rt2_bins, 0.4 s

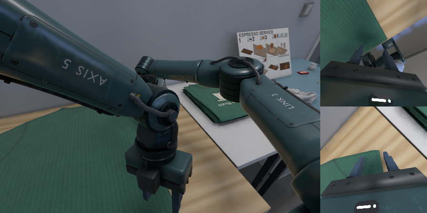R 695 -242 81, 42 -28 -86, -53 -85 2, 55. L 248 -91 130, -19 2 -98, -74 -66 13, 55. Base. Head -22 36. Camera 110 -33 471, 75 -30 -59, -38 -93 0

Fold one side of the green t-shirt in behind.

0 131 128 120 128 128 128 143 116 121 107 141 130 180 143 128 128 128 128 128
